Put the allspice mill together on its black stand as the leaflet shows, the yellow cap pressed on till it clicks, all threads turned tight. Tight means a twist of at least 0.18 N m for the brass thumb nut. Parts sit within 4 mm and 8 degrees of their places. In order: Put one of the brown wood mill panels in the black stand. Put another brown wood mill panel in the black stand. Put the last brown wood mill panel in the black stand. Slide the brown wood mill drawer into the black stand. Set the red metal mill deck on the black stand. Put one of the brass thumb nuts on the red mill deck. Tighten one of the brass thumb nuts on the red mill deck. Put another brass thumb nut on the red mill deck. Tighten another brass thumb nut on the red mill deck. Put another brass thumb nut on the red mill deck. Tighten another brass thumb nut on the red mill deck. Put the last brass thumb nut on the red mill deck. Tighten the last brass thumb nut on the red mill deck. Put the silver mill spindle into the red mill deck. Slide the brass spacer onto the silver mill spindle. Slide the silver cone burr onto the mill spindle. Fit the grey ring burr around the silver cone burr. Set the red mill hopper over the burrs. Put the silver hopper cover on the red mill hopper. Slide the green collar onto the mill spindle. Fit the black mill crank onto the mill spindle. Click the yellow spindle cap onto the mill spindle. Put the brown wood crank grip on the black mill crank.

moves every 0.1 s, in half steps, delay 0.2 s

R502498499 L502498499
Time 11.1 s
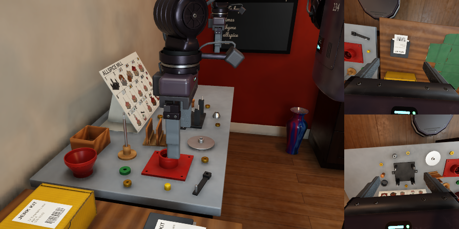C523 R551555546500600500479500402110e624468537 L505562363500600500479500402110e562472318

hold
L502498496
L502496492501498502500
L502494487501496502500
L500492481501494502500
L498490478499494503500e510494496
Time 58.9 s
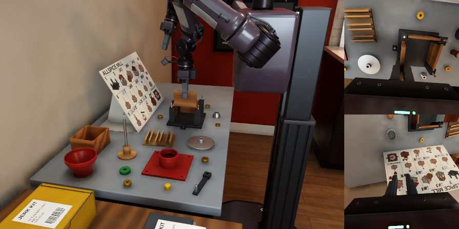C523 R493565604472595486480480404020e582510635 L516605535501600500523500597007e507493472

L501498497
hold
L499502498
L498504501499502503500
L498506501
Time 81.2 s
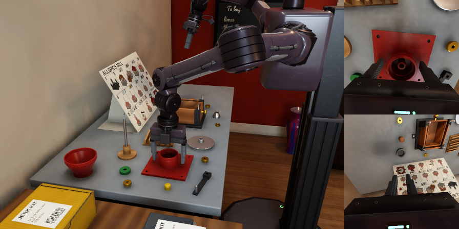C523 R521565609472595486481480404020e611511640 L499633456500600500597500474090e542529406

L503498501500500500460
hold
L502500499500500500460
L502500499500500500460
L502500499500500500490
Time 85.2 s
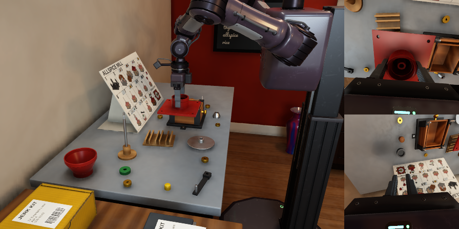C523 R521565609472595486481480404020e611511640 L510601510500600500524500597068e528505442

L523492587
L524494596
L524494596e501502596
L523496587e506504590
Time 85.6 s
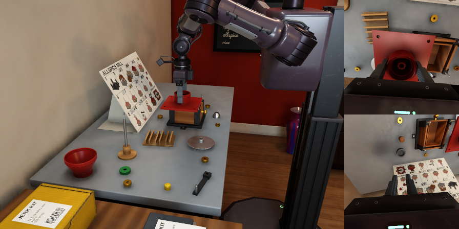C523 R521565609472595486481480404020e611511640 L513601524501600500523500597068e526506455

L521498576e509508579
L516502556e507510561
L511504538e506510543
L507508519e503512528
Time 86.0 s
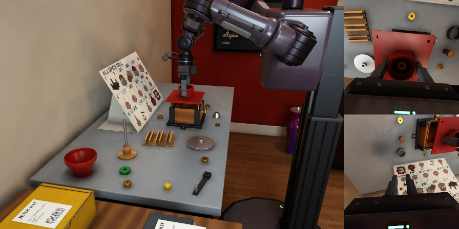C523 R521565610472595486481480404020e611511640 L518602545501600500524500597068e527508476

L504512507e500514519
L503508501e500508512
hold
hold
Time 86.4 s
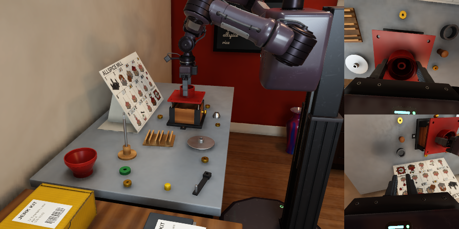C523 R521565609472595486481480404020e610511640 L519604550501600500523500597068e527510480

hold
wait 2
L501498497
L501504497
L501506497
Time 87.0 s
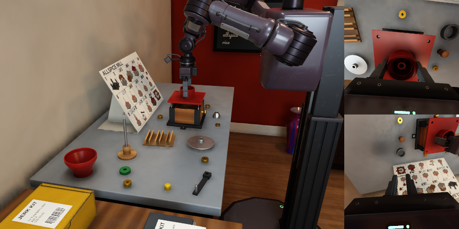C523 R521565609472595486481480404020e611511640 L519605550501600500524500597068e527510480

L501504497
L501502497
hold
hold
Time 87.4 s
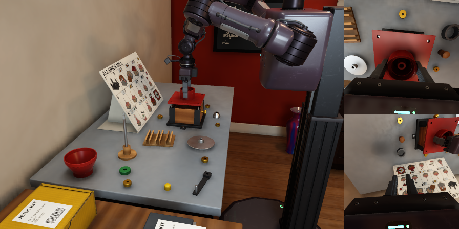C523 R521565609472595486481480404020e611511640 L519607550500600499523500597068e527511480

hold
L501502497
L501512497
L501516497
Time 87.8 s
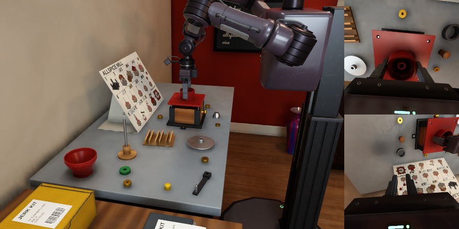C523 R521565609472595486481480404020e611511640 L519608550501600500523500597068e526511480

L502516499501500502516
L502510499
hold
hold
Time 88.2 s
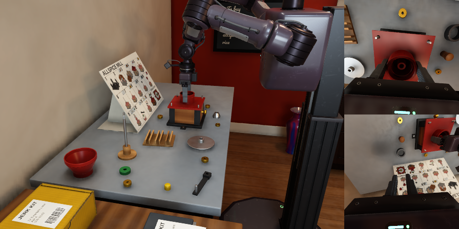C523 R521565609472595486481480404020e610511640 L519612550500600500523500597070e526514481

hold
hold
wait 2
L502478496
L502454496500500500460
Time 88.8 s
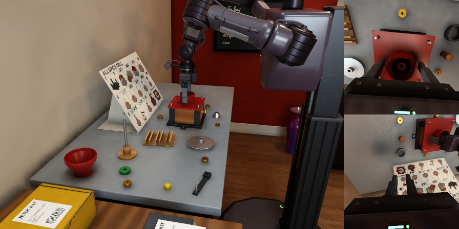C523 R521565609472595486481480404020e610511640 L519612550500600500523500597084e526514481

L501428497
L504416491
L508436460e509458461
L511468423e508456434
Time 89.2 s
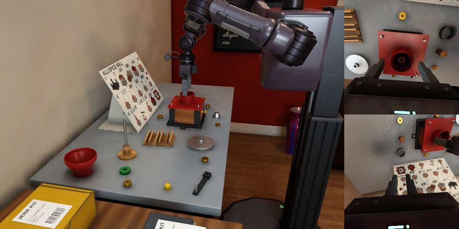C523 R521565609472595486481480404020e610511640 L519598549500600500523500597079e528506478

L512496394e502472412
L514516381e497494401
L515526380e499508400
L516532382e505514401
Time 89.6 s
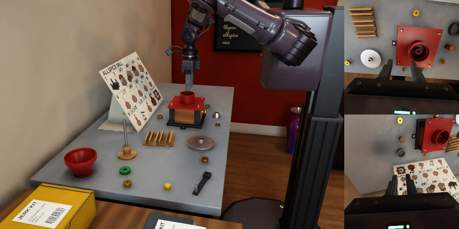C523 R521565609472595486481480404020e610511640 L521596529500600501524500597044e528500458

L517532383e512516401
L517532383e517530398
L516534382
L516536382
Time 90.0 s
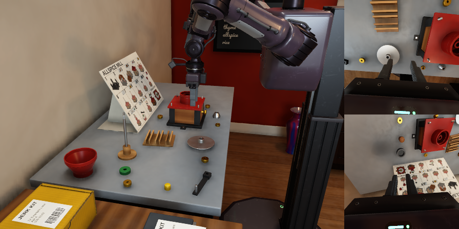C523 R521565609472595486481480404020e611511640 L524602507500600501524500597044e530502441

L515536383
L515538387
L515538399
L513536414
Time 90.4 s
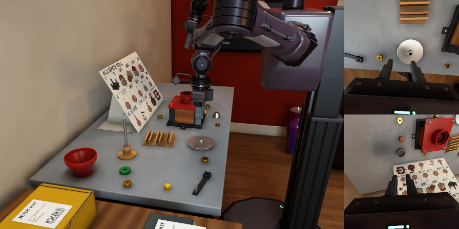C523 R521565609472595486481480404020e611511640 L528611478500600501524499597044e542514411

L510538428
L508540444e542550458
L506536464e522540479
L503528482e506524494
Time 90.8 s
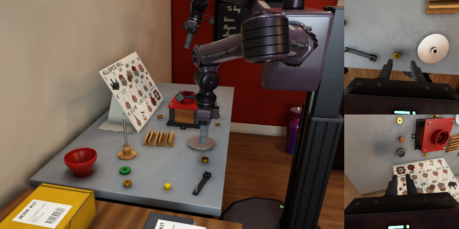C523 R521565609472595486481480404020e611511640 L530619463500600501524499597044e552522400

L501516494e497510502
Le497500502
hold
hold
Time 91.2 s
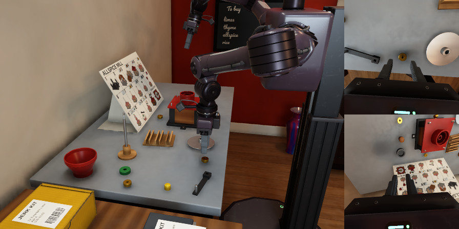C523 R521565609472595486481480404020e610511640 L530624460500600500524500597044e555529396

hold
hold
L501498502
hold
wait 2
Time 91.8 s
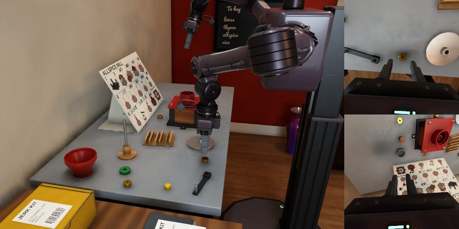C523 R521565609472595486481480404020e610511640 L530624460500600500523500597044e555528396

L501516502e488508507
L502536503498498501500e482522509
L504546502e482526509
L503546501500500500500e489524505
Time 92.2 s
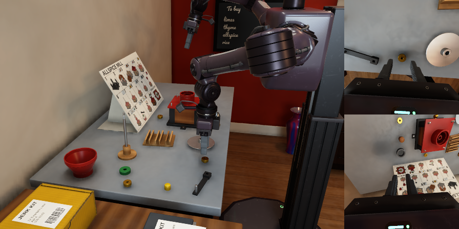C523 R521565609472595486481480404020e610511640 L530628461500600500523500597044e553530397

L502536499
L502524499
L502512499
L502504499
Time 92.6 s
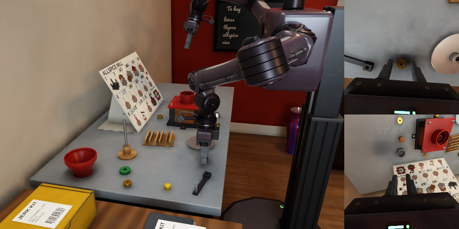C523 R521565609472595486481480404020e610511640 L530636461500600500523500597044e551534398

hold
L502498499500500500460
L502498499500500500460
L502498499500500500460
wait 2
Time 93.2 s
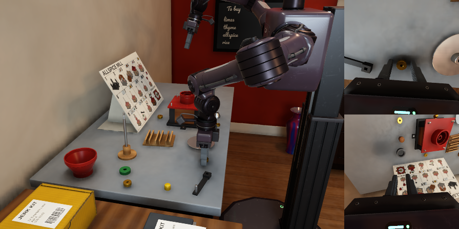C523 R521565609472595486481480404020e610511640 L530637461500600499523501597044e551534398

L502500499500500500471
hold
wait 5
L502480503500498500500
L502462511500490500500
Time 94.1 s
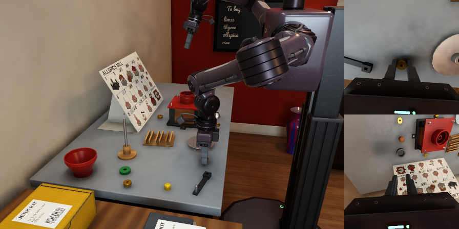C523 R521565609472595486481480404020e610511640 L530637461500600499523501597025e551534398

L502448534500468500500
L502442560501444502500
L501444577500428500500
L500450584500420500500e431468571
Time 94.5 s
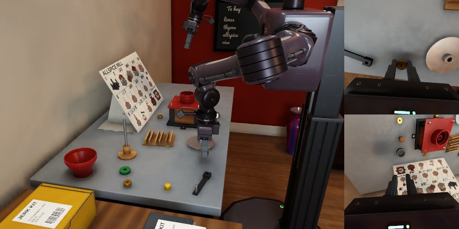C523 R521565609472595486481480404020e610511640 L530628466500600500506500600025e547531402

L502456588500416500500e433454581
L502458588500416500500e442452585
L503460585500414500500e454448589
L503462585500414500500e464444590
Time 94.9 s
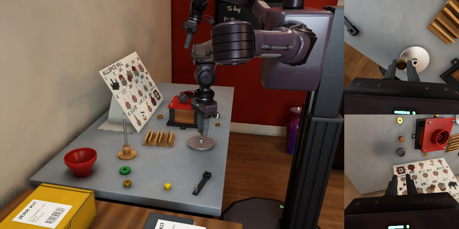C523 R521565609472595486481480404020e610511640 L530617485500600499448500586025e533522419

L503464585501416502500e472452588
L501464586503416501500e479468584
L501466586502416499500e486468584
L502470583502416499500e490476583
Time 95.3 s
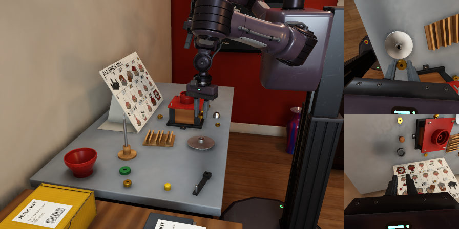C523 R521565609472595486481480404020e611511640 L530610501500600499411500545025e528514434

L503474581500420500500e490492575
L502480576500424500500e497486575
L500498566501434502500e499492567
L501514551503446501500e496510554
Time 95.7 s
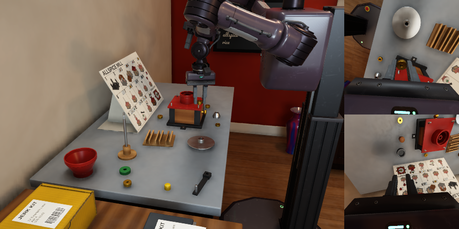C523 R521565610472595486481480404020e611511640 L530604521500600499401500484025e525509452

L501524528502470499500
L499524506500490500500
L502516496
hold
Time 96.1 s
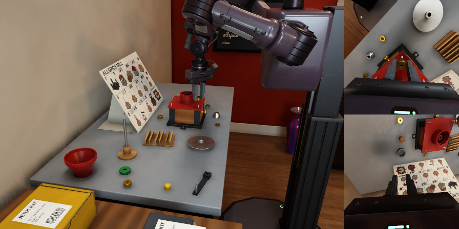C523 R521565610472595486481480404020e610511640 L530606532501600500414500448025e524509463

hold
hold
hold
hold
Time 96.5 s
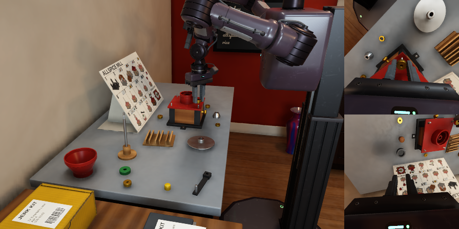C523 R521565609472595486481480404020e611511640 L531608532501600500415500447025e524510464

hold
L501500494
hold
hold
hold
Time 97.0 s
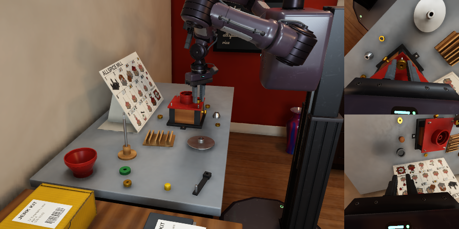C523 R521565609472595486481480404020e610511640 L530608532501600500415500448025e524510464

L503500498503500501500
L504502495
L504506495
L504508495
L503508498
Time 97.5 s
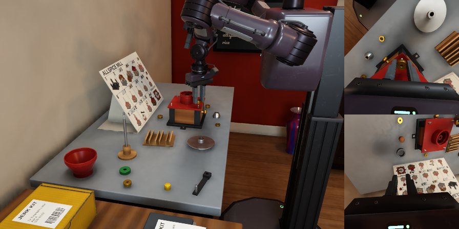C523 R521565609472595486481480404020e610511640 L531609532500600501415501448025e524511463

L502508499
L501508497
L501508497
L501508497
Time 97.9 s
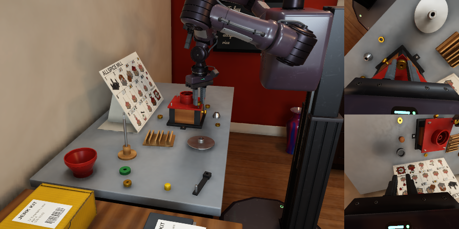C523 R521565609472595486481480404020e610511640 L531611531500600501415501448025e523512463

L503508498
hold
hold
L503500498503550501500
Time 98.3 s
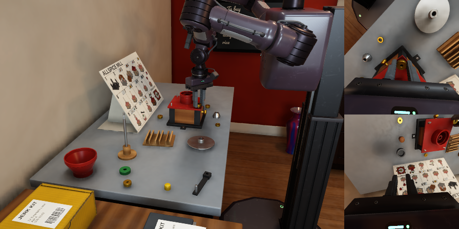C523 R521565609472595486481480404020e610511640 L531613531500600501415501447025e523513464

L502502499503600501500e510476508
L503502498500618500500
L503502498500618500500
L503502498500618500500e512472516
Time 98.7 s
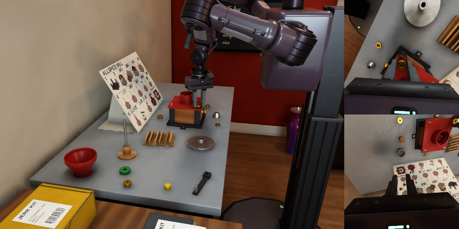C523 R521565609472595486481480404020e611511640 L531613531500600501402501481025e524511464

L503502498501620502500
L504502500501620502500
L506502499500618500500e518472522
L505502497500618500500
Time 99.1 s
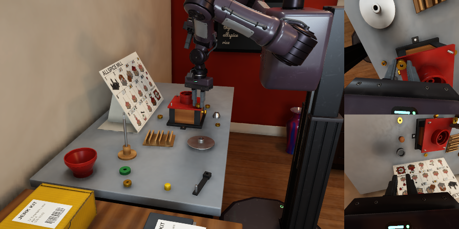C523 R521565609472595486481480404020e611511640 L530613531501600501424500565025e527504467

L505502497500620500500e521470522
L505502497500620500500
L507502496500620500500
L507502496500620500500e525472525
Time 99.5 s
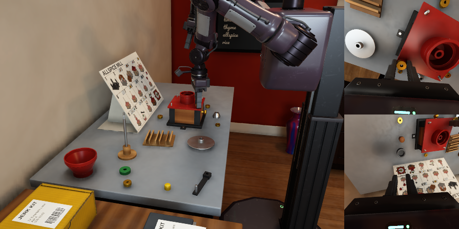C523 R521565610472595486481480404020e611511640 L530613532501600500503500600025e531497471

L506502494500618500500e528472527
L506502494500618500500e528474527
L506502494500618500500e516486518
L504502495500620500500e510494513
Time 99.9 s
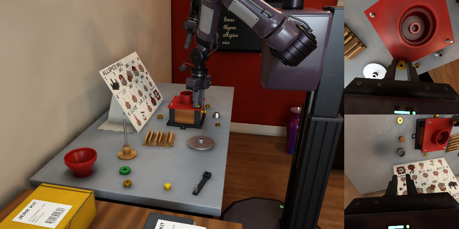C523 R521565609472595486481480404020e611511640 L530613532500600500580500560025e536491476

L503502493500620500500e501500506
L503502493500618500500e498504504
L503502493498618501500e500502504
L503502493498620501500e504500507
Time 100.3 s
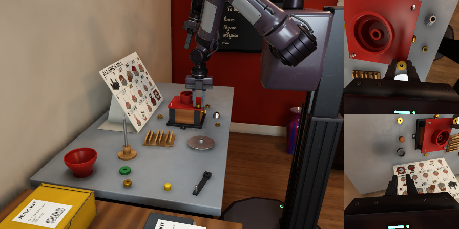C523 R521565610472595486481480404020e610511640 L531613532500600501594500465025e539488478

L501502494500620500500e505498509
L501502494501618502500
L501502494501610502500
L501502494500570500500
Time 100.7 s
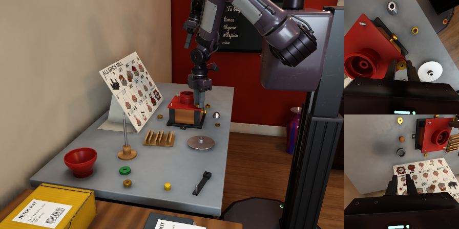C523 R521565609472595486481480404020e610511640 L531613532500600501541501409025e540488478

hold
hold
hold
L501498497500500500500
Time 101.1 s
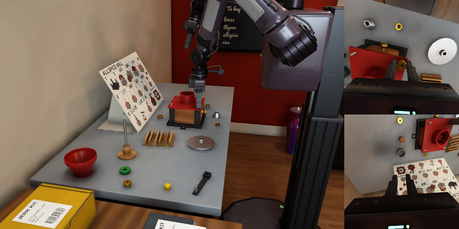C523 R521565609472595486481480404020e610511640 L531613532500600501490501401025e544485481

hold
hold
hold
L501498497500500500510
L501498497500500500508
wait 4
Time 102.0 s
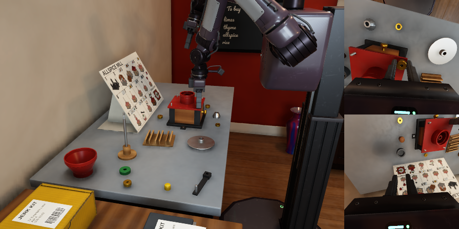C523 R521565609472595486481480404020e610511640 L531613532500600501489501401026e544485481

L503500498500482500500
L503502498500438500500
L501502497500400500500e455536469
L501500497500386500500
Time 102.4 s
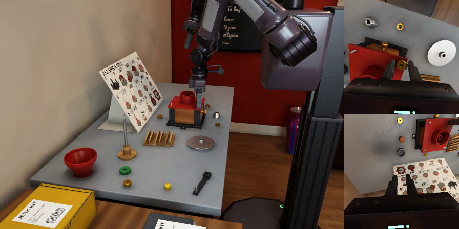C523 R521565609472595486481480404020e610511640 L531613532500600501501501400033e543485481

L500500496500384500500
L502500496500386500500
L503498498500386500500
L502498499500386500500
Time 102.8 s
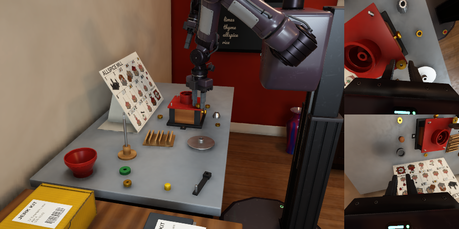C523 R521565609472595486481480404020e610511640 L531613531500600500583500444033e534494473

L502500499502386499500
L502500499502384499500e482530485
L501498497499384498500
L501498497499386498500
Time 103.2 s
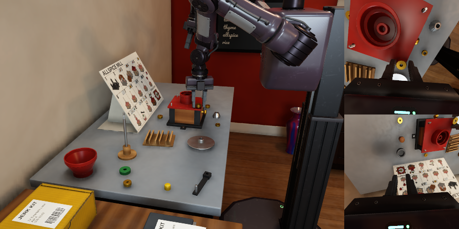C523 R521565609472595486481480404020e610511640 L531613531500600501596500527033e529501469

L502498499500386500500
L503500498500384500500e486528490
L502500496500384500500
L501500497500386500500
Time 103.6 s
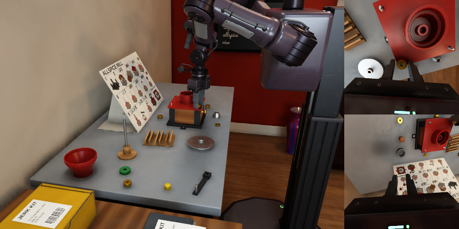C523 R521565609472595486481480404020e610511640 L531613531501600501551499586033e526506466

L502498499500398500500e490524495
L502498499500426500500
L502500499500450500500e498502501
L501500497500462500500
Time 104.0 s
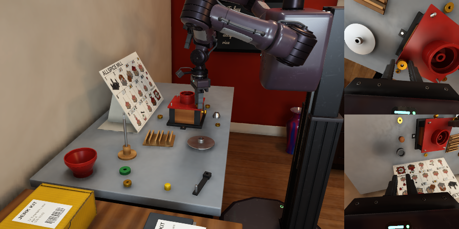C523 R521565609472595486481480404020e610511640 L531613531500600501474499597033e523512464

L502498496500464500500
L502498496502462499500
L502500499502450499500e497508499
L502500499500422500500
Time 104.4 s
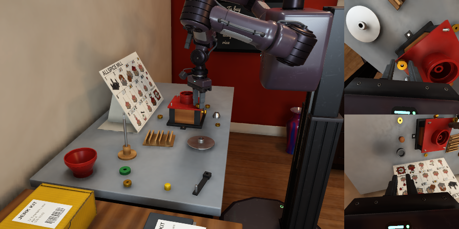C523 R521565609472595486481480404020e611511640 L531613531500600501446499584033e523513463

L502498499499396498500
L501498497499386498500e494518494
L500500496500386500500e500502500
L502500496500386500500e502494503
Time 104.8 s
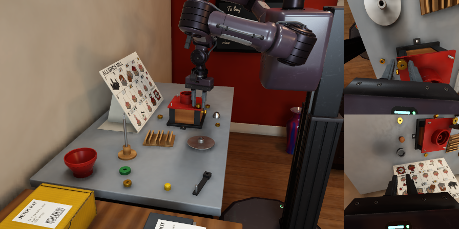C523 R521565609472595486481480404020e610511640 L531613531500600501406500535033e522517462

L502498499500402500467
L502498499500446500500
hold
hold
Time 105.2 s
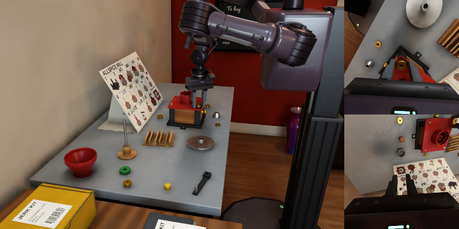C523 R521565609472595486481480404020e611511640 L531613531499600501409500460029e522518462

hold
hold
L501498497500518500500e502492503
L501498497500560500500
L501500497500596500500e507476507
